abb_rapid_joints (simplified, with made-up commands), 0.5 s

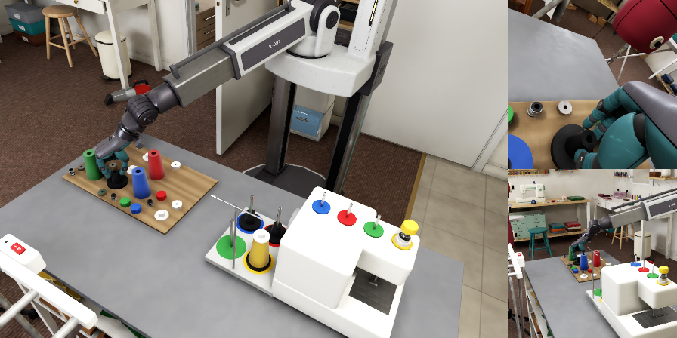R joints 19 74 172 -20 -40 34, 739 -258 50, 1 0 -100, 76 -65 0, 22, tips 15 25 122, 23 66 123, 6 59 123, -9 32 78, -18 32 70. Torso joints 694. Base. Camera 1201 523 798, -65 -39 -65, -56 82 6
MoveAbsJ [18.5,73.6,171.9,-20.0,-40.0,33.5], v10, fine, tool0;
g_MoveTo 22.0;
Set_thumb [15.0,25.3,122.3];
Set_index [23.5,65.8,122.6];
Set_middle [6.0,58.7,123.0];
Set_ring [-9.1,31.6,78.3];
Set_little [-18.0,32.0,69.8];
Set_torso [694.3];
Set_base [0.0,0.0,0.0];

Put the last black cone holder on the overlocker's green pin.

MoveAbsJ [18.5,74.3,169.9,-19.8,-40.7,33.2], v20, fine, tool0;
g_MoveTo 2.7;
Set_thumb [15.5,32.8,120.8];
Set_index [23.5,63.4,122.7];
Set_middle [6.0,55.7,121.8];
Set_ring [-8.6,30.2,72.8];
Set_little [-16.8,30.9,64.5];
Set_base [0.0,0.3,0.0];
